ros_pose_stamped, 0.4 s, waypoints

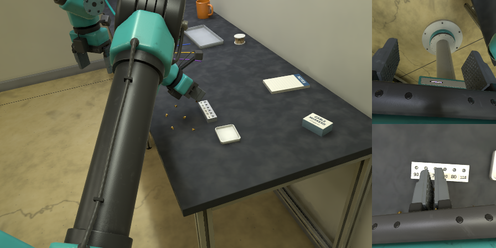R 755 -6 73, 48 -47 -74, -61 -79 11, 7. L 587 220 230, 0 0 -100, 0 -100 0, 94. Camera -32 -419 605, 69 42 -59, 45 -89 -10
right_pose: {position: {x: 0.7553, y: -0.0061, z: 0.0730}, orientation: {x: 0.889, y: -0.283, z: 0.321, w: 0.162}}
right_gripper: {position: 0.0067}
left_pose: {position: {x: 0.5866, y: 0.2203, z: 0.2300}, orientation: {x: -1.000, y: 0.000, z: 0.000, w: 0.000}}
left_gripper: {position: 0.0940}

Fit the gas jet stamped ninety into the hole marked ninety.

right_pose: {position: {x: 0.7960, y: -0.0052, z: 0.0622}, orientation: {x: 0.816, y: -0.237, z: 0.496, w: 0.179}}
right_gripper: {position: 0.0055}
left_pose: {position: {x: 0.5866, y: 0.2203, z: 0.2299}, orientation: {x: -1.000, y: 0.000, z: 0.000, w: 0.000}}
